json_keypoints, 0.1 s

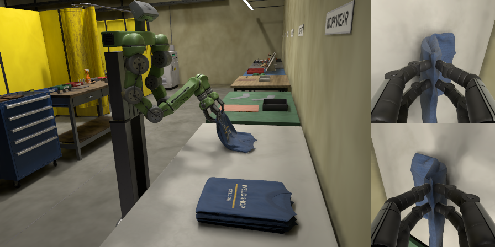R 473 24 985, 51 1 -86, -86 -1 -51, 2, tips 19 -10 147, 18 9 147, -18 9 146, -18 -9 147. L 472 210 984, 51 1 -86, 86 1 51, 3, tips 19 9 147, 18 -10 146, -18 -9 146, -18 10 147. Base. Camera 764 -1614 1448, -27 92 -28, 96 27 -5
{"right": {"points": [412.1, 23.4, 1087.8, 482.7, 24.4, 990.2, 463.6, 24.1, 978.9], "thumb": [18.8, -9.6, 146.9], "index": [18.4, 8.5, 146.9], "middle": [-18.4, 9.4, 146.4], "ring": [-18.4, -9.3, 147.1]}, "left": {"points": [410.8, 209.4, 1087.7, 481.6, 210.6, 990.1, 461.6, 210.3, 978.3], "thumb": [18.5, 9.4, 147.3], "index": [18.4, -9.8, 146.3], "middle": [-18.4, -9.2, 146.4], "ring": [-18.4, 9.8, 147.1]}, "base": [0.0, 0.0, 0.000]}

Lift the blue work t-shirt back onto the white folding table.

{"right": {"points": [388.0, 23.5, 1060.7, 453.3, 24.2, 959.4, 435.6, 24.0, 950.0], "thumb": [18.6, 15.9, 131.7], "index": [18.4, -28.0, 123.0], "middle": [-18.4, -26.5, 123.4], "ring": [-18.4, 27.5, 123.2]}, "left": {"points": [386.8, 209.5, 1060.4, 451.7, 210.4, 959.0, 434.0, 210.2, 949.7], "thumb": [18.4, -16.6, 132.1], "index": [18.4, 24.4, 125.1], "middle": [-18.4, 26.0, 124.4], "ring": [-18.4, -24.6, 124.6]}, "base": [0.0, -0.2, 0.000]}
